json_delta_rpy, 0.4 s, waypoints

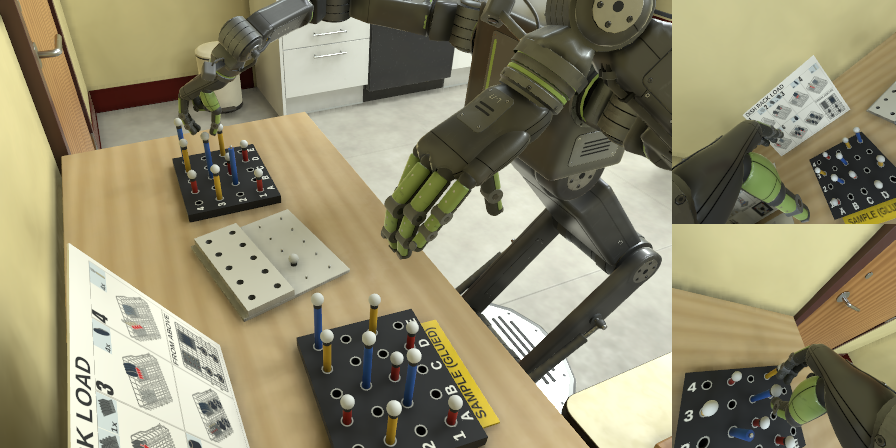R 615 -333 145, -1 0 -100, 78 -63 -1, 26, tips 14 26 124, 23 67 125, 7 67 125, -10 41 64, -22 39 59. L 477 369 360, 0 0 -100, -100 0 0, 96, tips 15 12 123, 21 -106 124, 4 -106 125, -13 -107 122, -28 -104 102. Base. Camera 737 717 678, -30 -73 -61, -93 38 0

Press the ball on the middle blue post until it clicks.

{"right": {"position": {"x": -0.2, "y": -0.1, "z": 1.9}, "grip": 0.19, "thumb": {"thumb_x": 1.0, "thumb_y": 4.0, "thumb_z": 0.0}, "index": {"index_x": 0.0, "index_y": -4.0, "index_z": 0.0}, "middle": {"middle_x": 0.0, "middle_y": -5.0, "middle_z": 0.0}, "ring": {"ring_x": 0.0, "ring_y": -1.0, "ring_z": 2.0}, "little": {"little_x": 0.3, "little_y": 0.0, "little_z": 0.2}}, "left": {"position": {"x": -0.1, "y": 0.1, "z": 0.0}, "rotation": {"roll": 0.0, "pitch": -0.1, "yaw": 0.0}}, "base": {"forward": -0.5, "left": -0.1, "turn_left": 0.0}}
